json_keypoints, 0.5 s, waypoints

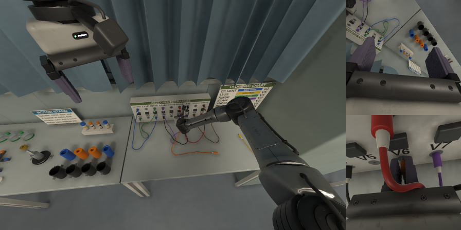R 627 -465 65, 72 -50 -49, -57 -82 0, 12. L 470 -76 597, 0 0 -100, 0 100 0, 94. Base. Camera 219 -51 726, 51 -44 -74, -65 -76 0
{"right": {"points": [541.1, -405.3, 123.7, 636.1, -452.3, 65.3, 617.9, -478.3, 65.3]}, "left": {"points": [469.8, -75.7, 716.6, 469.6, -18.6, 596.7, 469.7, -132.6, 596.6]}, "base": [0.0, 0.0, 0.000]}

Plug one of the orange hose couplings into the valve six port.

{"right": {"points": [560.3, -419.7, 127.2, 653.5, -472.1, 71.6, 641.9, -488.6, 71.5]}, "left": {"points": [470.9, -76.1, 717.3, 470.9, -19.2, 597.2, 471.0, -133.2, 597.3]}, "base": [0.1, 0.0, 0.000]}
